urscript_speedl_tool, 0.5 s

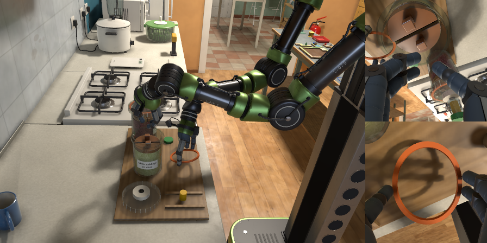R 50 713 922, 0 100 0, 37 0 93, 95, tips 0 -55 146, 12 57 147, -12 57 147. L -93 560 898, -5 95 31, -92 -17 36, 15, tips 0 17 145, 12 -15 146, -12 -15 147. Base. Camera 774, 3 53 85, 100 -6 0

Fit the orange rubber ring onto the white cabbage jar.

speedl(in_tool([0.000, 0.000, 0.000, 0.00, 0.00, 0.00]), a=5) # right
rq_move(76) # right
set_thumb([0.000, 0.002, 0.000]) # right
set_index([0.000, -0.002, 0.000]) # right
set_middle([0.000, -0.002, 0.000]) # right
speedl(in_tool([0.000, 0.000, 0.000, 0.00, 0.00, 0.00]), a=5) # left
rq_move(225) # left
set_thumb([0.000, 0.000, 0.000]) # left
set_index([0.000, 0.000, 0.000]) # left
set_middle([0.000, 0.000, 0.000]) # left
set_base([0.000, 0.000, 0.000])
